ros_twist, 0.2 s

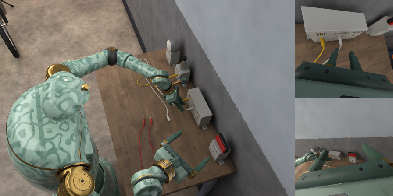R 480 -259 433, 88 41 -25, 41 -91 -4, 110. L 624 84 87, 45 -41 -79, -40 -89 23, 34. Base. Camera 241 -530 1226, 17 52 -84, 95 -30 0

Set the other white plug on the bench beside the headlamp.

right_twist: {linear: {x: 0.000, y: 0.000, z: 0.000}, angular: {x: 0.00, y: 0.00, z: 0.00}}
right_gripper: {position: 0.110}
left_twist: {linear: {x: -0.102, y: 0.000, z: 0.000}, angular: {x: 0.18, y: -0.13, z: -1.06}}
left_gripper: {position: 0.034}
cmd_vel: {linear: {x: 0.000, y: 0.000}, angular: {z: 0.00}}
